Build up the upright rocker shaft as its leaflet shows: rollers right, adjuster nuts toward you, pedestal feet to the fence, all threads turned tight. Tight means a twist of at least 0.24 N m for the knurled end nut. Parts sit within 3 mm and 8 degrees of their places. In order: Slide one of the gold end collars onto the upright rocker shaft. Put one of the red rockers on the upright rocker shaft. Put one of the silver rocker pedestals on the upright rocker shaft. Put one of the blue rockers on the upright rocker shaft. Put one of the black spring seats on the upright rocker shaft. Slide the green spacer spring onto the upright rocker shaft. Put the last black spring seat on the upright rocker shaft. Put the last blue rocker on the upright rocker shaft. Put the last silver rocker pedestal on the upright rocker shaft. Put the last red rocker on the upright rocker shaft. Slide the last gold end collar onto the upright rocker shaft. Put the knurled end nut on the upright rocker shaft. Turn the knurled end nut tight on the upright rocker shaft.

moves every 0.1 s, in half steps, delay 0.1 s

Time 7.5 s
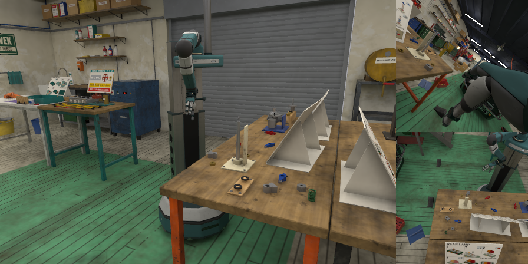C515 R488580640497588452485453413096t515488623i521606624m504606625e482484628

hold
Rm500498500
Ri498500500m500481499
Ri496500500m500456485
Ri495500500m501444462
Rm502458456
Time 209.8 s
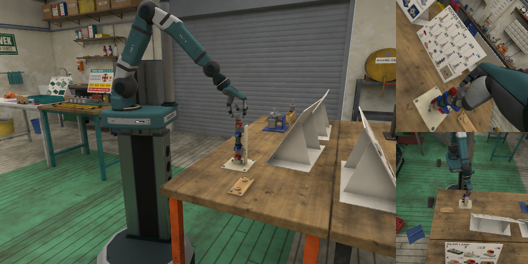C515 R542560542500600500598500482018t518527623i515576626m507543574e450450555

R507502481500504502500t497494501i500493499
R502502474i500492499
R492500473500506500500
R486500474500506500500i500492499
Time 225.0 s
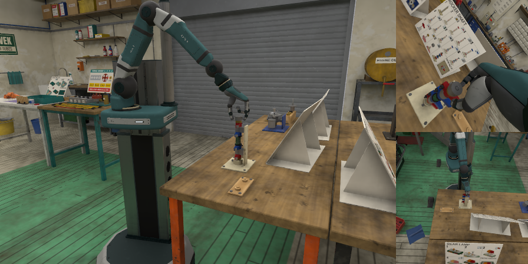C515 R545561535494600494599506487023t515520624i515573625m507543574e452451553

R507502522473442524500
R502502517470438511500
R495502513468438498500
R493502511466438489500
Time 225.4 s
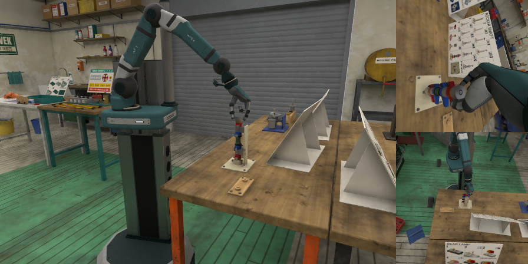C515 R546562538488595471595520526024t515520624i515574625m507543574e456453554

R494502509468448486500
R495500505474460487500
R495500503482474491500
R498502501489486495500
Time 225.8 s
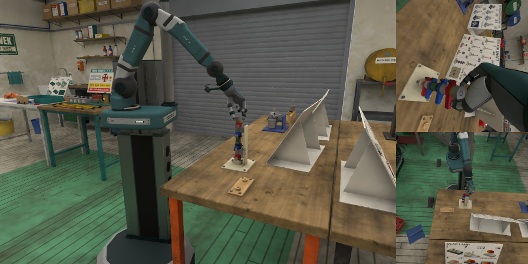C515 R545562538509587451583521552024t515520624i515574625m507543574e453451556

R500502502495494497500
hold
R500498500500500500500
hold
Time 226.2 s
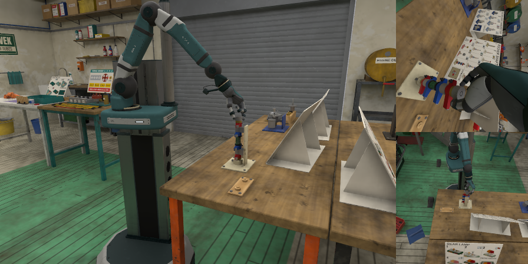C515 R545562539513585448581521555024t515520624i515574625m507543574e452451556

hold
Rt500505500i500497500
hold
Rt500505500i500497500
Rt500499500i500497500
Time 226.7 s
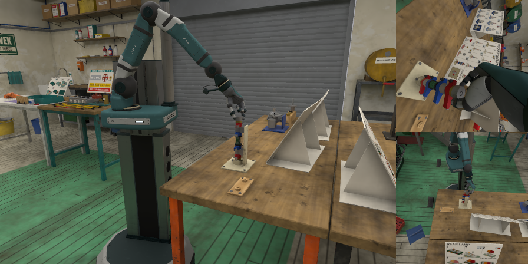C515 R545562538513585449581521555019t515523624i515571625m507543574e452451556

Ri500497500
Ri500497500
Ri500497500
Rt500505499
Rt502517496i502486496m500500498
Rt503527492i504475491m500500497
Rt503529490i504472489m500500497
Rt503529490m500500497
Rm500500497
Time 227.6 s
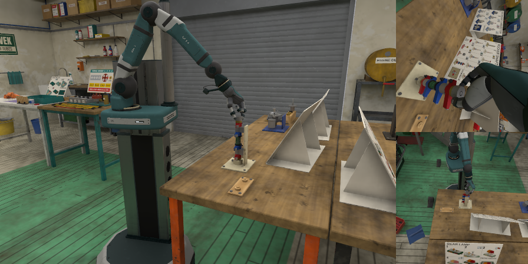C515 R545562538513585449581521555015t515525624i515567624m507544571e452451556

Rm500500497
Rt503529490m500500497
R500498498505508503500
R503498497514520510500m500500497
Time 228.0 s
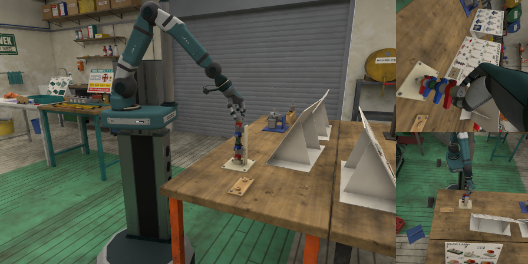C515 R545562539513585449581521555015t515525624i515566624m507544568e452451556

R503498495524534512500
R506496493530546514500m500500497
R504496493532554514500
R504498491530556512500
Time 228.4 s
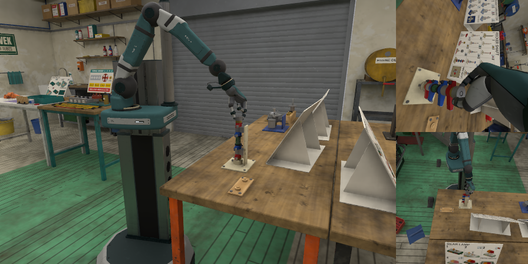C515 R546562539497592460590520540015t513525624i515566624m507544564e455452555

R502498490529558507500t505530490m500501499
R500498490528558503500
R500498490527560500500
R499498489527560500500
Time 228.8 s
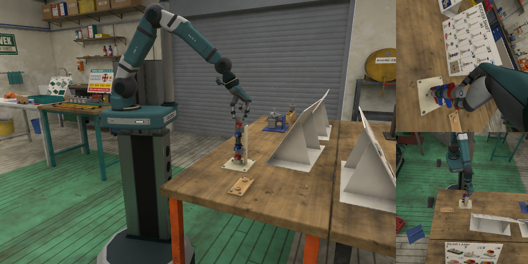C515 R546562538481597486598520506015t511525624i515566624m507544563e457453554

R497500489525558498500t509530490
R495500488524558494500
R492500490525560492500
R492502490525560490500
